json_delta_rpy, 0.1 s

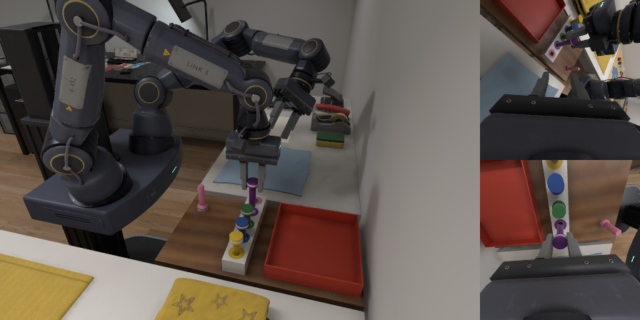R 493 -152 113, 0 0 -100, -100 0 0, 26. L 523 6 186, -29 -65 -70, -65 -41 64, 44. Base. Camera 623 -733 529, -23 83 -51, 97 26 -1

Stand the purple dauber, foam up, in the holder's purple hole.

{"right": {"position": {"x": -0.2, "y": -0.7, "z": -1.9}, "grip": 0.00}}
